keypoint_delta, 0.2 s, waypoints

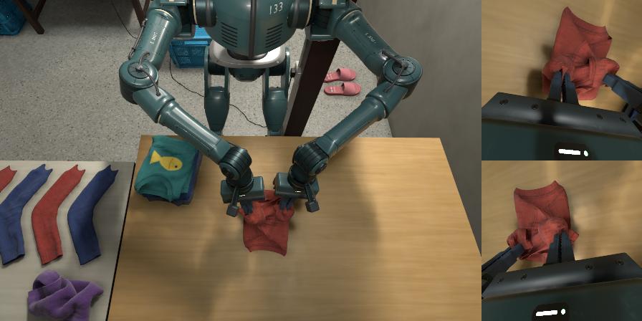R 35 795 228, 18 95 -25, -98 17 -4, 3. L 141 795 239, -17 95 -25, -99 -16 5, 5. Base. Camera 859, 1 90 43, 100 -2 0

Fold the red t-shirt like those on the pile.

R500505498495501501504500501 L500505498505501501495500501 B500500500
